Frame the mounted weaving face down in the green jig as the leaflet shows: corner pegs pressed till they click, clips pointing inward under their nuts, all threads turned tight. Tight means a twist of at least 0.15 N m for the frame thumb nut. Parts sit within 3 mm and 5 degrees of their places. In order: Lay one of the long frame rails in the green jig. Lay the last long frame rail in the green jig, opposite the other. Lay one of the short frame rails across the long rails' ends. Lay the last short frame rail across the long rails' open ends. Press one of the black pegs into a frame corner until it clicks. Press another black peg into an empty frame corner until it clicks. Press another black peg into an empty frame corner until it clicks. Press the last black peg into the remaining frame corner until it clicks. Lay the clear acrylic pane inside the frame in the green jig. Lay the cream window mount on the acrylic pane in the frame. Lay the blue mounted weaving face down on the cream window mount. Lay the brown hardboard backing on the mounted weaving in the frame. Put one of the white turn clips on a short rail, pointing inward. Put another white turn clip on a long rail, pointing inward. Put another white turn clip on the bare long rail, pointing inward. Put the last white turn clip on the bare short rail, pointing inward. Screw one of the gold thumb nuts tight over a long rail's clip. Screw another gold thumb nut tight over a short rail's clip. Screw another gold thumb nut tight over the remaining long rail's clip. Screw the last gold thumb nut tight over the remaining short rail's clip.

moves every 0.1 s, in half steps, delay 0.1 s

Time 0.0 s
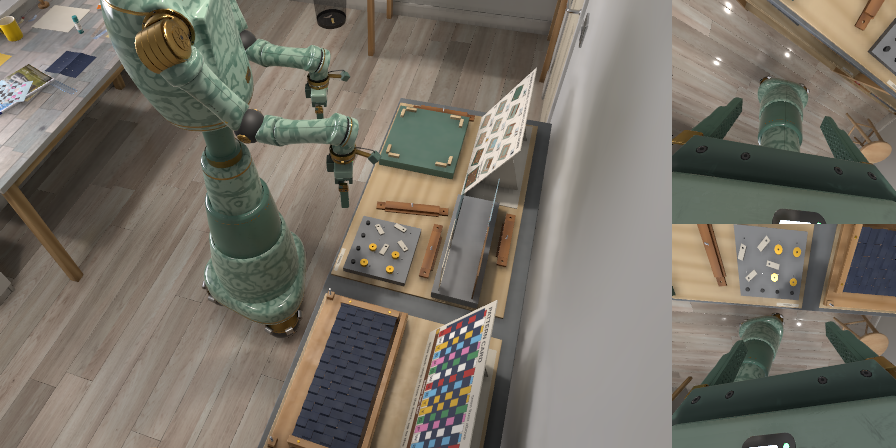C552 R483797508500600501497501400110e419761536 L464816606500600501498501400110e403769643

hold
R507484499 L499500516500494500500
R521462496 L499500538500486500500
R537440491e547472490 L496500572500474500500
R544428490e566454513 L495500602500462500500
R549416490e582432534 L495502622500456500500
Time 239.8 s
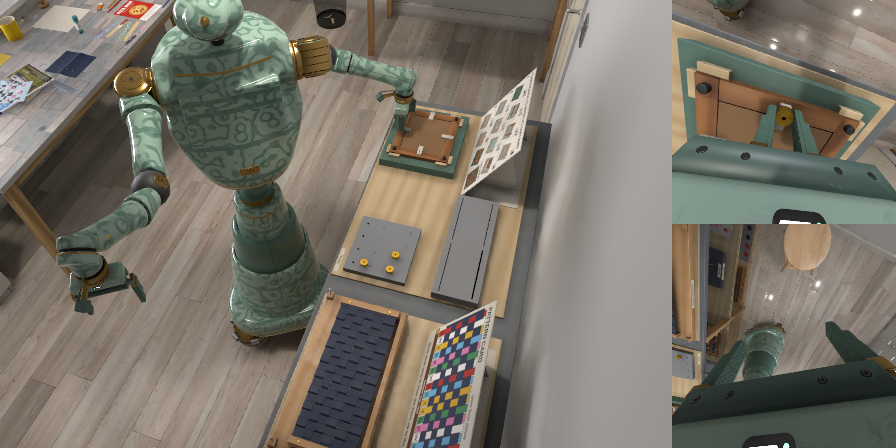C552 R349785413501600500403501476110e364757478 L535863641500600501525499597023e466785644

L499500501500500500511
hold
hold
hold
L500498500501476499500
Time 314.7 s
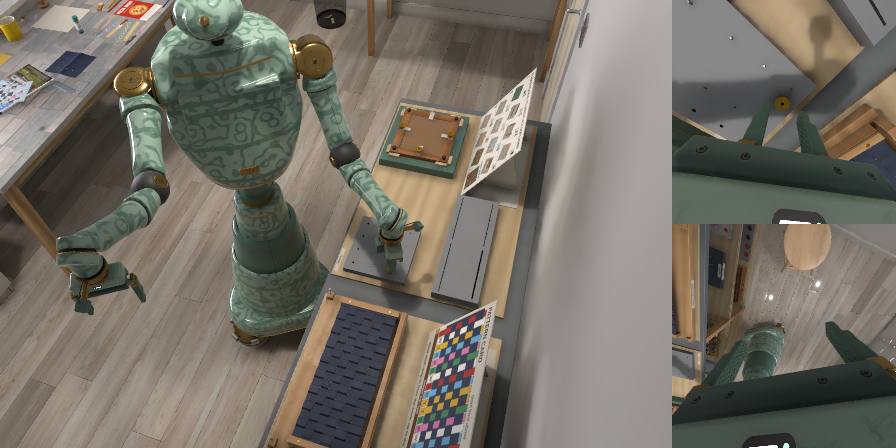C552 R349785413501600500403501476110e364757478 L515863488500600500515500401039e482810553

hold
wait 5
L500508503
L499518504
L499534504
L499544504
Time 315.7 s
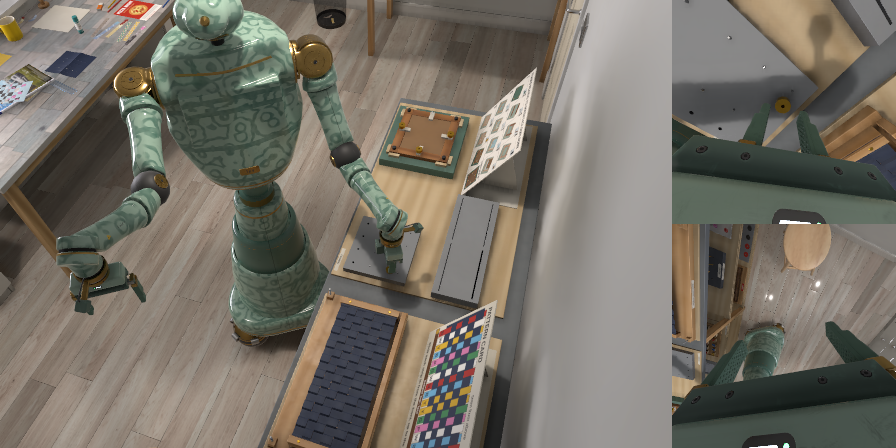C552 R349785413501600500403501476110e364757478 L514867488500600500515500401039e483810554

L500538503
L499526501
L500512500500500497500
hold
hold
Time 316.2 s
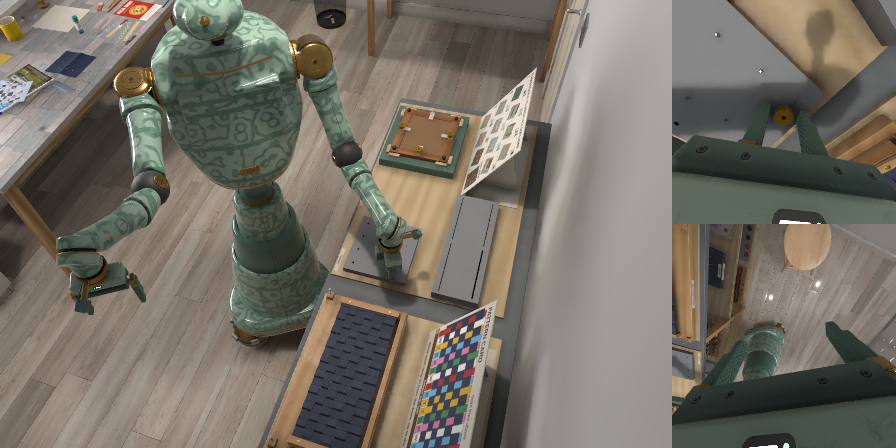C552 R349785413501600500403501476110e364757478 L515873489501600500515500401039e484810554

hold
L499500501499500501476
hold
hold
hold
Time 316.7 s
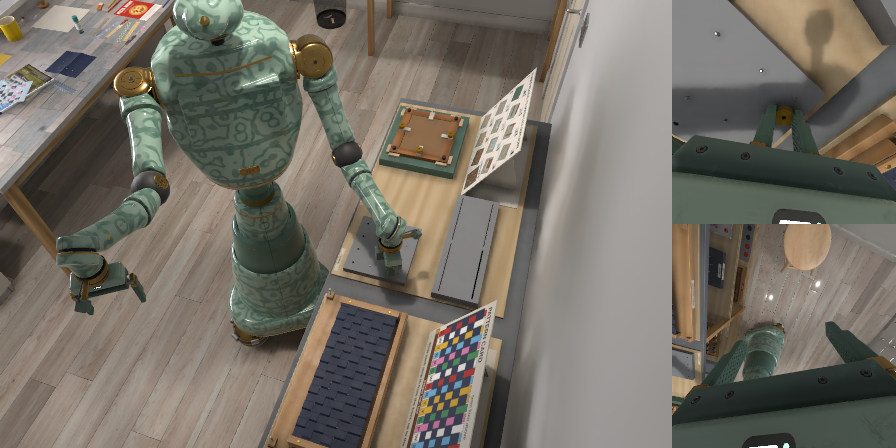C552 R349785413501600500403501476110e364757478 L514873489501600500515500401023e484810554

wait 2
L500482500
L501464507500496500500
L510452533500486500500e490510524
L520452565501472501500
L528466596501460501500
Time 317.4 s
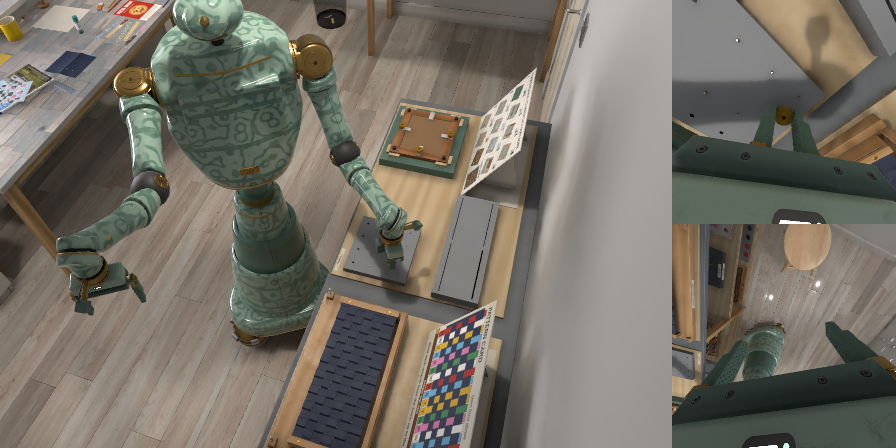C552 R349785413501600500403501476110e364757478 L516865495500600499524499403023e481812559

L534482616503452500500
L536490623503448500500
L536492620503448500500e473514561
L536492623501446501500
L537492624501446501500
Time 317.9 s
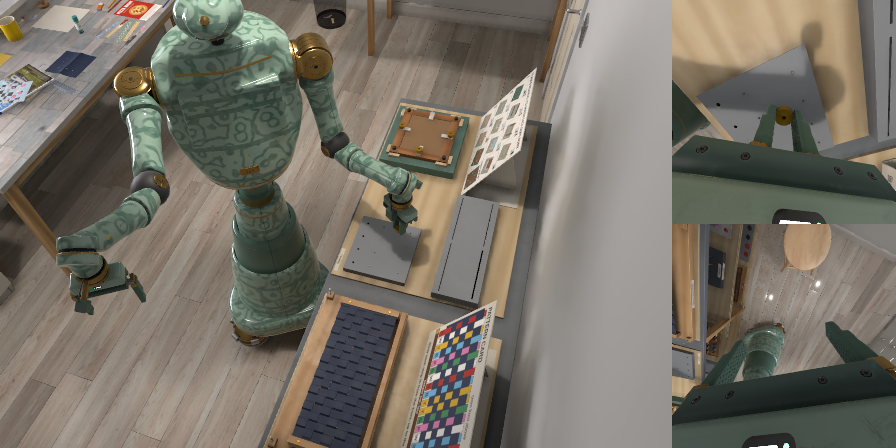C552 R349785413501600500403501476110e364757478 L525861526500600499565499424023e473817575

L536492620503448500500
L536492623503448500500e483502542
L534492622500448500500e490500541
L537490622500448500500e494498534
L536490623503446500500e500498528
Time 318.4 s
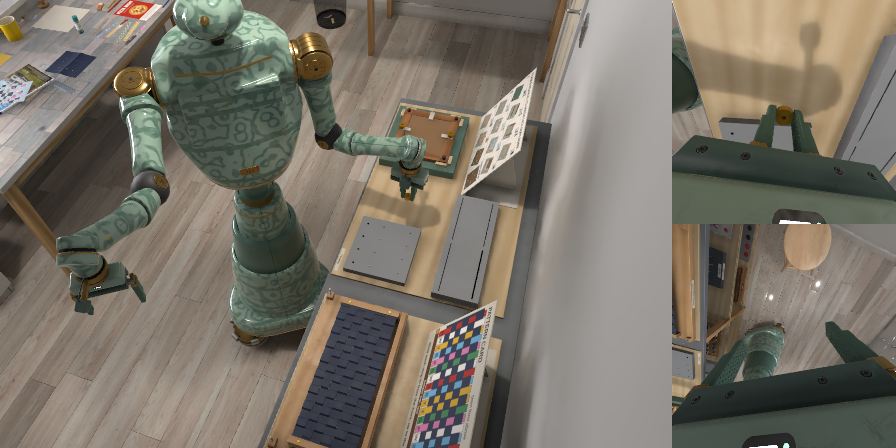C552 R349785413501600500403501476110e364757478 L535859557500600499592500462023e469817586

L536490623503448500500
L537492622503448500500
L536492620501448501500
L534490619500448500500e524492530
L536490620501448499500e528490537
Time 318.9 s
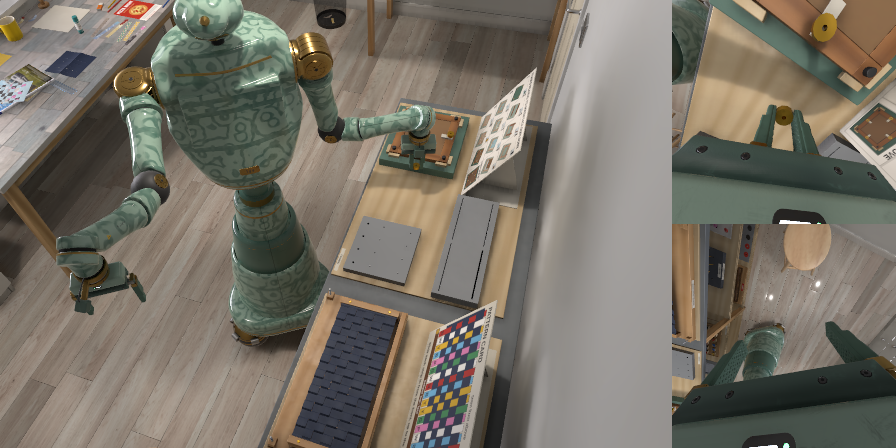C552 R349785413501600500403501476110e364757478 L544856589500600499600500509023e473816592

L534490622503448500500e535488538
L534490622503448500500
L534490619503450500500
L537490622503448500500
L536490620501448499500
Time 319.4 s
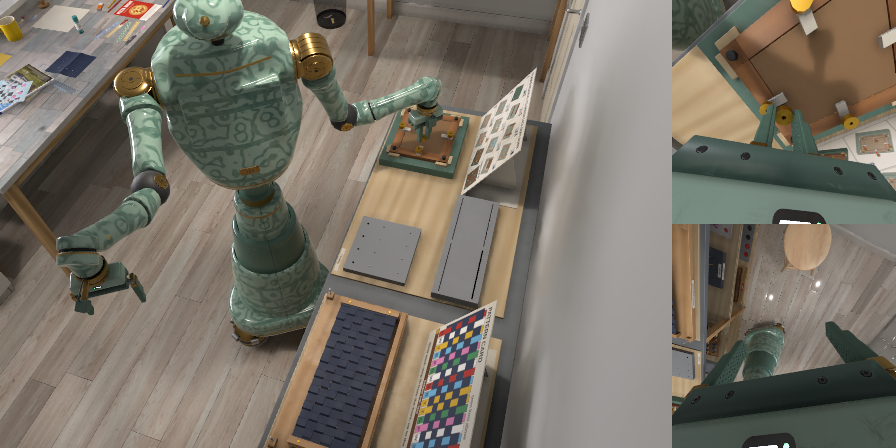C552 R349785413501600500403501476110e364757478 L553854620499600500585501553023e484812603

L536490623501448499500
L534490622501448499500
L536490620503448500500e552442566
L533502612503452500500
L527514598503460500500
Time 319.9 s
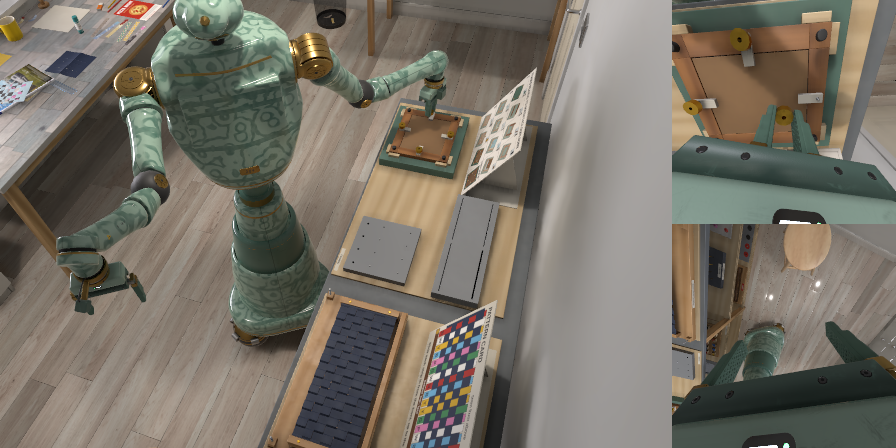C552 R349785413501600500403501476110e363757478 L562852651499600499552502585023e498798618

L517526562503474497500
L507530527
L500522506
hold
L500502500501500501500
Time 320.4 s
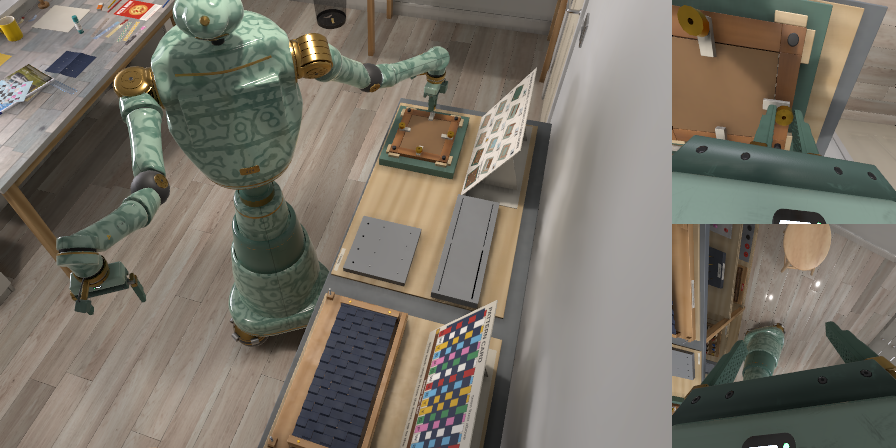C552 R349785413501600500403501476110e363757478 L565858659500600500542500591023e503792622

hold
L500498500500500500500
hold
hold
L500500500
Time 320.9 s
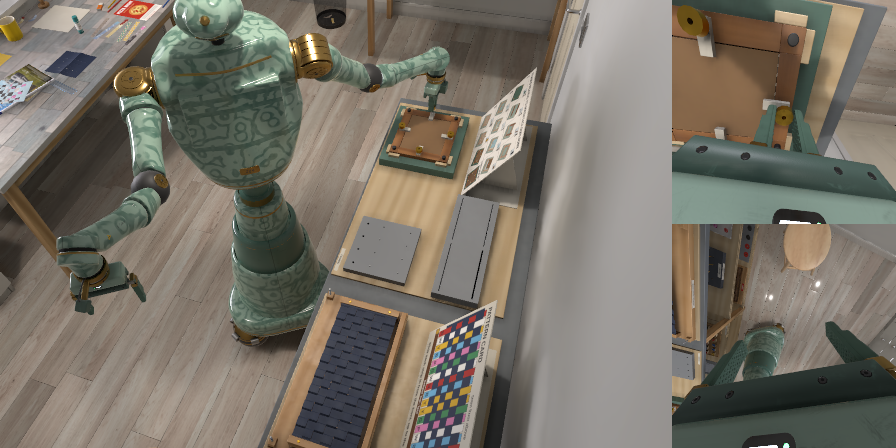C552 R349785413501600500403501476110e364757478 L565858659500600500542500591023e503792622

hold
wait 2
L500502500
L500506500
L501508499
L500508500
